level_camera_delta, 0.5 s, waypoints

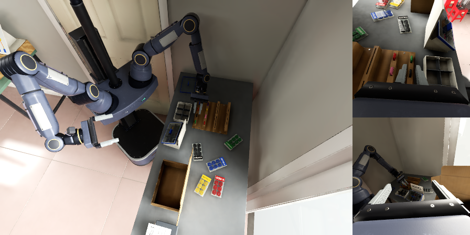R -308 738 376, 92 16 35, 34 12 -93, 110. L 96 1063 649, -16 74 -65, -97 0 23, 24. Base. Camera 1131, -3 87 50, 100 4 0

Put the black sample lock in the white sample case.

L500530499500502499500 B500500500
